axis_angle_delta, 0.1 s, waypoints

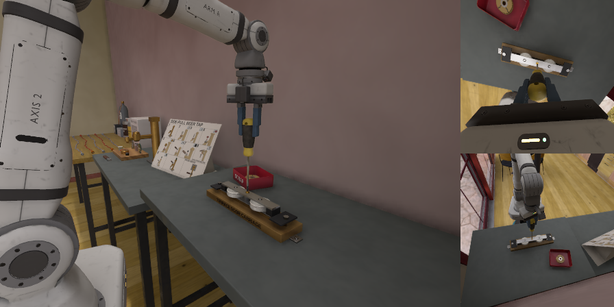R 503 128 1082, 1 1 -100, 55 -84 0, 30. Camera 220 -402 1170, 39 89 -24, 92 -40 0

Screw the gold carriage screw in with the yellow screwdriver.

position: 0.0 0.0 0.2; rotation: 0.00 0.00 1.00 26.9; gripper: 2.1
